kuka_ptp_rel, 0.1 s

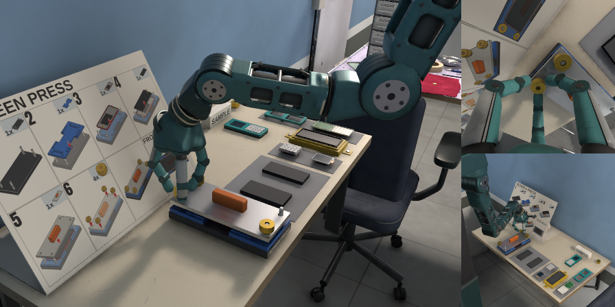R joints -18 10 86 -11 -57 -163, 490 116 905, 1 0 -100, -100 -6 -1, 30, tips 0 -23 152, 20 12 152, -20 12 152. Torso joints 839. Base. Camera 118 741 1392, 35 -80 -49, -91 -41 3

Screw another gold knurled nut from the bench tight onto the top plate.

PTP_REL {A1 -0.57, A2 0.14, A3 -0.22, A4 -2.59, A5 -0.65, A6 4.22}
GRIP(23.2)
